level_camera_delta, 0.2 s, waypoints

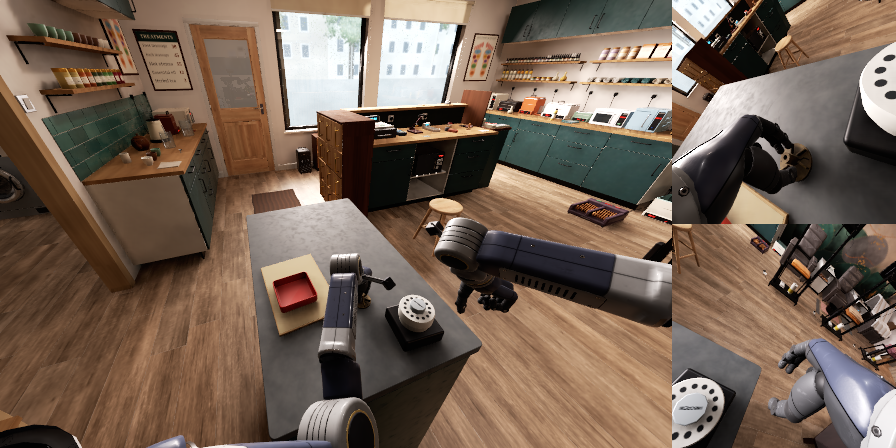R 310 442 348, 0 100 0, 97 0 26, 46, tips 15 16 124, 23 77 126, 6 77 125, -10 40 66, -22 39 60. L 81 598 512, 0 100 0, -39 0 -92, 27, tips 15 -26 124, 24 -68 125, 6 -68 126, -10 -40 66, -22 -39 59. Base. Camera 1489, 0 54 84, 100 0 0

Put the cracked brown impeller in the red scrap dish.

R500500500500500500501t500500500i500500500m500500500r500500500l500500500 L500500500500500500492t500495500i499505500m500505500r500500500l500500500 B500500500
